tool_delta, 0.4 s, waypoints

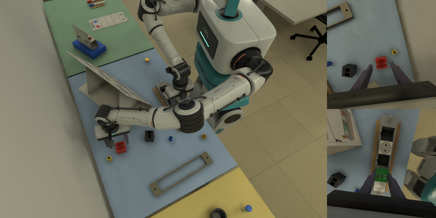R 79 874 568, 0 100 0, 89 0 45, 44. L -203 871 357, -1 100 0, -95 -1 -30, 67. Base. Camera 947, 1 85 53, 100 -1 0

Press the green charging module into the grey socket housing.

R500500511500500500490 L500500500 B500500500
